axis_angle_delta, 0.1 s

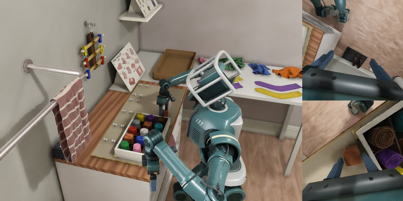R 258 -452 84, 0 0 -100, 60 80 0, 58. L 351 328 290, -1 -1 -100, 0 100 -1, 110. Base. Camera 379 1163 1210, -2 -84 -54, -100 2 0

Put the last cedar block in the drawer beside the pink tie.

right position: 0.0 0.0 -0.4; rotation: -0.21 -0.33 -0.92 0.3
left position: 0.0 0.0 0.0
base: 0.0 0.0 0.0
